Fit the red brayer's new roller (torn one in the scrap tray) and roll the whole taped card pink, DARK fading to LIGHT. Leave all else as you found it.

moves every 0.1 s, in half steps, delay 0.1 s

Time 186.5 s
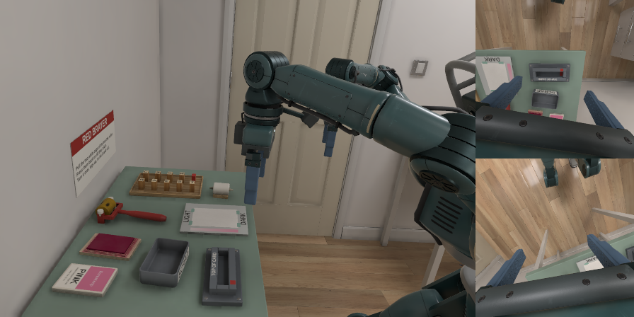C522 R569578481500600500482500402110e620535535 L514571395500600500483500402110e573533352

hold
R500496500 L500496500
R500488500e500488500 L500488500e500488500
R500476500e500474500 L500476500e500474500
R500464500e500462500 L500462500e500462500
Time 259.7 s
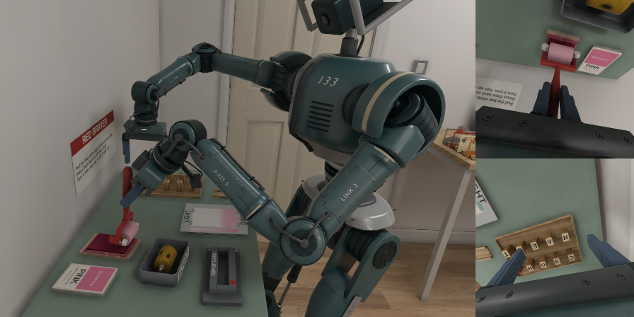C522 R437604492500600500400500504110e473529555 L444595415436577506492501400018e538593388

L499508502499502502500
L496518505
L497526503
L496524502
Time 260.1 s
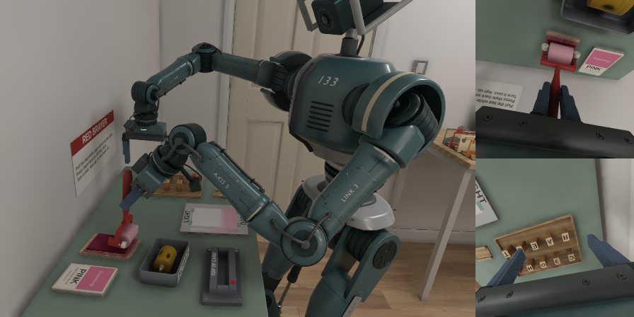C522 R437604492500600500400500504110e473529554 L444598416436577506491500400018e538594388

L480516502
L462510504
L439510506
L427510506
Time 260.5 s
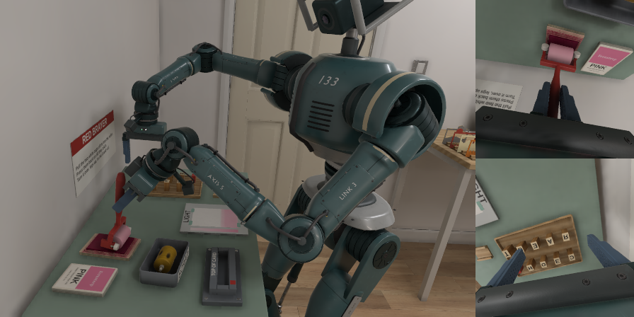C522 R437604492500600500400500504110e473529554 L438599416435576506491500400018e537593390

L432510505
L449508504
L473496501
L498484499
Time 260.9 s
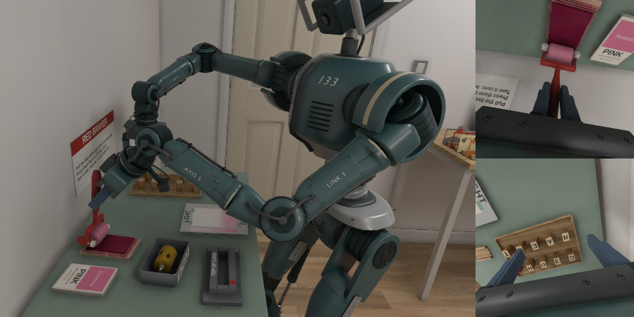C522 R437604492500600500400500504110e473529554 L425599418435576506491500400018e528586394

L535480496
L569486493
L586500492
L580508492
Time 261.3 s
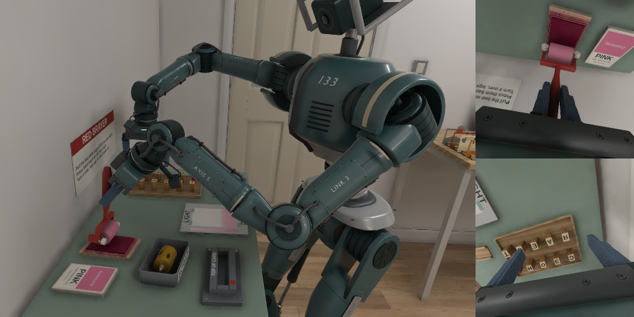C522 R437604492500600500400500503110e473529555 L437597416436576506491500400018e534591391

L551518496
L517524499
L485518503
L463510503
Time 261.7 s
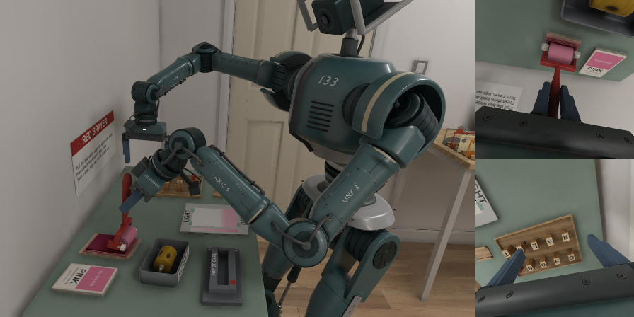C522 R437604492500600500400500504110e473529555 L443599416435576506491500400018e539595389

L439510506
L425510507
L431510507
L449508504
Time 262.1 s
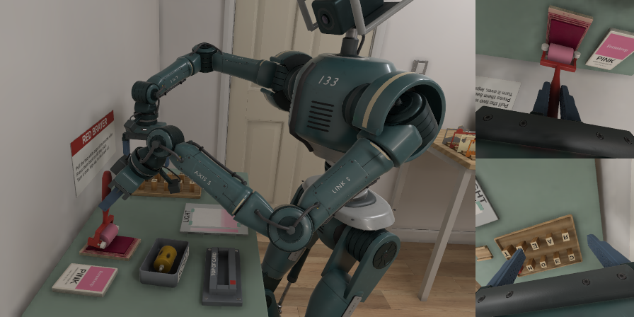C522 R437604492500600500400500504110e473529554 L430599417435576506491500400018e532590393

L470494501
L487482500
L496480499
hold
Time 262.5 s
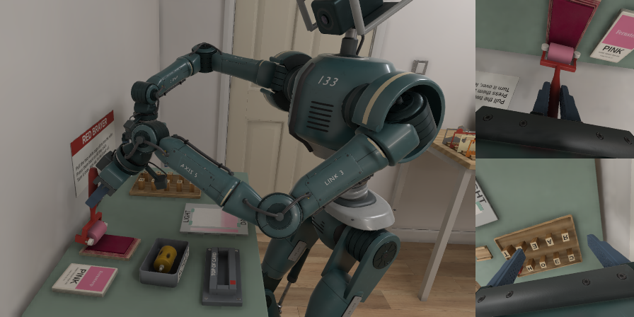C522 R437604492500600500400500503110e473529554 L425597417436577506491500400018e526584395

hold
hold
L502480501
L507460504500504500500
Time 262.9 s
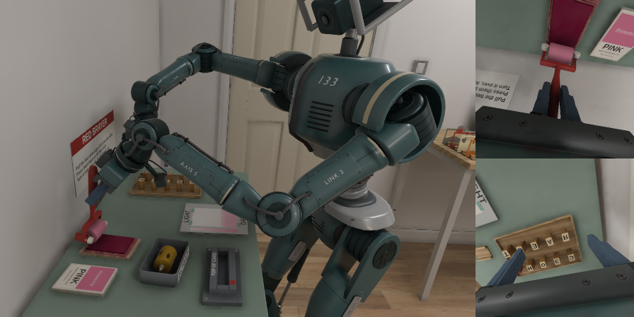C522 R437604492500600500400500504110e473529555 L425595417436577506491500400018e526584395

L525458508500514500500
L546472513500524500500
L564486515502532501500
L571494519502536501500
